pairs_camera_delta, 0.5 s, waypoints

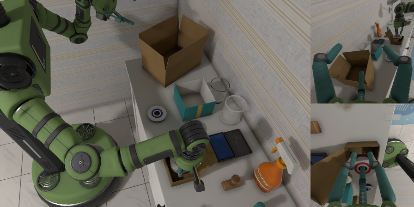R 98 218 767, 0 60 80, -70 57 -42, 33. L -95 -334 870, 85 48 -22, -51 62 -60, 102. Camera 818, 0 -60 -80

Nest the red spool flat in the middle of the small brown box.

R: position x=+1 y=+14 z=+17 rotation rx=-0.1 ry=+0.2 rz=-0.1 grip=-5 | L: position x=+0 y=+0 z=+0
